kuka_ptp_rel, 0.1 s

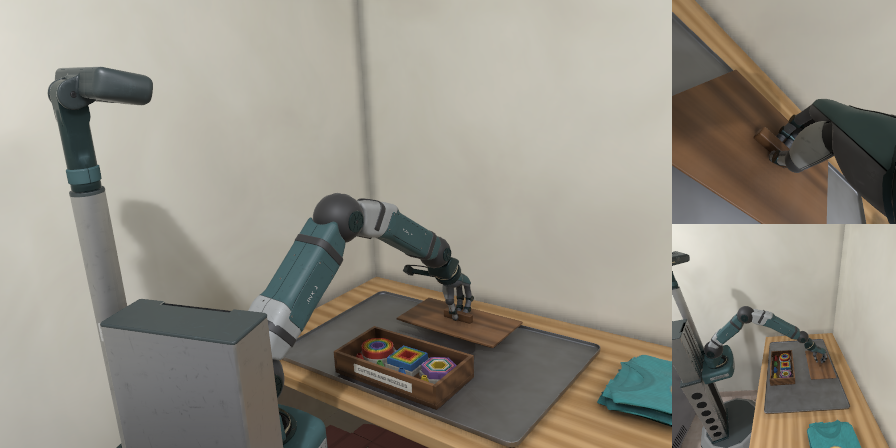R joints 20 42 82 19 -3, 708 -216 57, -1 -3 -100, 95 -30 0, 11, tips 15 34 124, 21 60 125, 4 60 125. Torso joints 542. Camera -779 -575 780, 87 40 -29, 39 -92 -8

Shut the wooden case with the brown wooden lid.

PTP_REL {A1 0.12, A2 -3.59, A3 3.96, A4 -0.35, A5 -0.09}
GRIP(0.0)
